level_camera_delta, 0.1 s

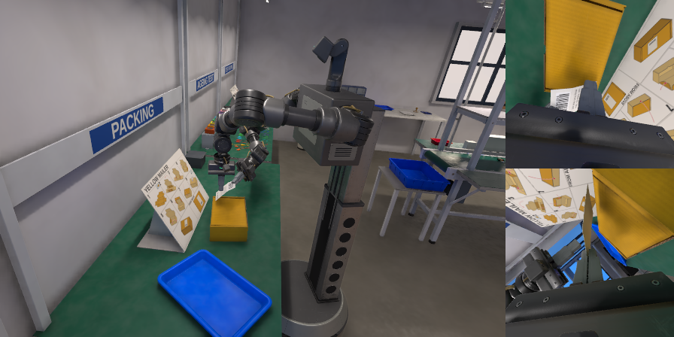R -36 604 1139, -49 32 -81, 50 87 4, 0. L -92 594 1062, 0 100 0, -100 0 -9, 0. Base. Camera 774, 3 42 91, 100 -8 0

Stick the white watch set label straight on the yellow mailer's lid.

R513500458500500500503 L500500500500500500501 B500500500
